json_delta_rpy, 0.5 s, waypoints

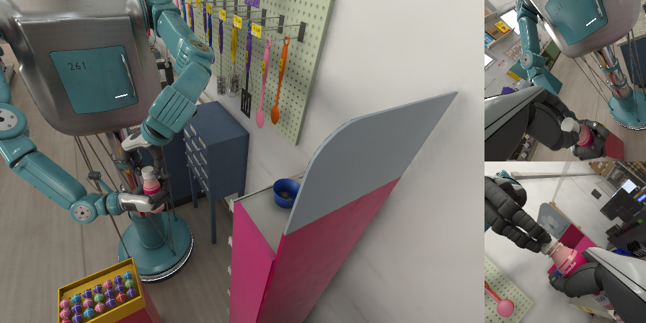R 472 94 69, -31 95 5, 95 31 7, 0, tips 40 47 118, 18 35 103, 5 30 81. L 481 45 151, 0 0 -100, 66 75 0, 25, tips 15 -24 124, 21 -65 125, 4 -64 126. Camera 981 17 581, -64 40 -66, 49 87 5

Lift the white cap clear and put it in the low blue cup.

{"right": {"position": {"x": 0.1, "y": 0.1, "z": 0.0}, "rotation": {"roll": -0.1, "pitch": -0.1, "yaw": 0.0}, "thumb": {"thumb_x": 0.1, "thumb_y": 8.8, "thumb_z": -3.1}, "index": {"index_x": -2.4, "index_y": -7.2, "index_z": -5.9}, "middle": {"middle_x": 0.2, "middle_y": 0.5, "middle_z": -4.0}}, "left": {"position": {"x": 0.4, "y": -0.1, "z": 1.0}, "rotation": {"roll": 0.4, "pitch": -0.1, "yaw": 40.8}, "grip": 0.08, "thumb": {"thumb_x": 1.0, "thumb_y": -11.6, "thumb_z": -2.5}, "index": {"index_x": -0.8, "index_y": 7.5, "index_z": -1.9}, "middle": {"middle_x": 0.6, "middle_y": 5.5, "middle_z": -2.3}}}
